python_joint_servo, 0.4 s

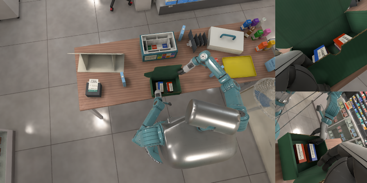R joints 54 28 -47 70 87 -82 -95, 513 -144 959, 25 12 -96, -44 90 0, 48, tips 15 15 125, 21 78 126, 4 79 125. L joints 2 14 -41 101 -15 -54 53, 383 62 798, 8 -18 -98, -100 0 -8, 0, tips 15 -37 124, 22 -49 125, 4 -50 124. Torso joints 403. Base. Camera 4 325 2278, 29 -6 -96, -18 -98 0
right.servo_j([0.937, 0.481, -0.815, 1.228, 1.523, -1.423, -1.666])
right.gripper.move(0.048)
right.move_thumb(0.015, 0.015, 0.125)
right.move_index(0.021, 0.078, 0.126)
right.move_middle(0.004, 0.079, 0.125)
left.servo_j([0.029, 0.240, -0.709, 1.757, -0.267, -0.942, 0.922])
left.gripper.move(0.000)
left.move_thumb(0.015, -0.037, 0.124)
left.move_index(0.022, -0.049, 0.125)
left.move_middle(0.004, -0.050, 0.124)
torso.move(0.403)
base.move(0.000, 0.000, 0.000)

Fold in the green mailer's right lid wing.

right.servo_j([0.818, 0.564, -0.785, 1.483, 1.372, -1.217, -1.289])
right.move_thumb(0.015, 0.016, 0.125)
left.servo_j([0.030, 0.234, -0.710, 1.718, -0.273, -0.920, 0.930])
left.move_thumb(0.016, -0.049, 0.121)
left.move_index(0.020, -0.044, 0.123)
left.move_middle(0.004, -0.048, 0.123)
